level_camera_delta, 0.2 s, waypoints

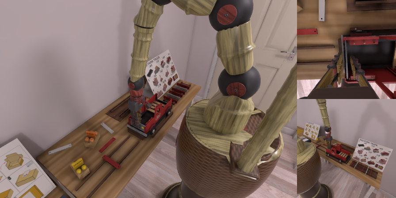R -56 701 695, 0 100 0, 56 0 83, 22. Base. Camera 799, 1 60 80, 100 -1 0

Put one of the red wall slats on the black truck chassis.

R500483502500500500500 B500500500
